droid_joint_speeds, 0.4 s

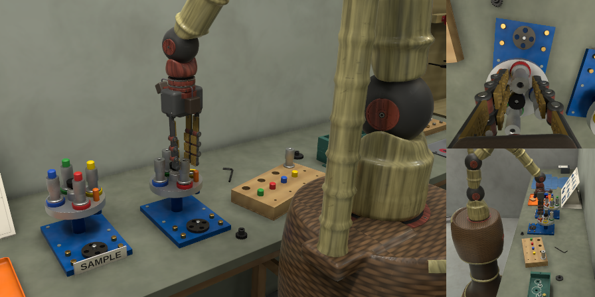R joints -20 5 36 103 0 37 -170, 480 166 178, 0 0 -100, -18 98 0, 36. Torso joints 268. Base. Camera -416 675 618, 76 -53 -37, -57 -82 1

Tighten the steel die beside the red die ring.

[0.00, -0.01, 0.01, 0.01, 0.00, -0.03, -0.01, 1.00, 0.000, 0.000, 0.000, 0.000]
